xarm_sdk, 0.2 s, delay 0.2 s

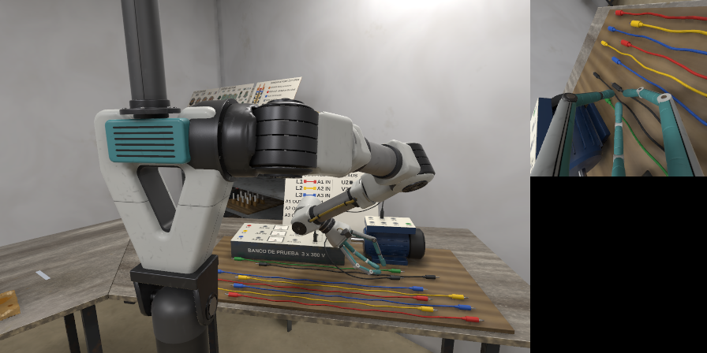R 528 -407 952, 4 -77 -63, -3 63 -77, 20, tips 0 -16 200, 14 8 199, -14 9 199. Base. Camera -462 -307 1461, 94 26 -21, 26 -97 -3
arm.set_servo_cartesian([528.3, -406.7, 952.4, -129.2, 0.0, -176.8])
arm.set_gripper_position(96)
arm.move_thumb(0.0, -15.9, 199.6)
arm.move_index(14.3, 8.0, 199.5)
arm.move_middle(-14.3, 8.5, 199.2)
base.move(0.0, 0.0, 0.0)

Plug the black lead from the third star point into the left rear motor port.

arm.set_servo_cartesian([522.6, -425.4, 931.3, -129.3, 0.0, -170.6])
arm.set_gripper_position(69)
arm.move_thumb(0.0, -13.9, 199.6)
arm.move_index(12.2, 7.4, 199.4)
arm.move_middle(-12.1, 6.8, 199.1)
base.move(0.0, 0.1, 0.0)
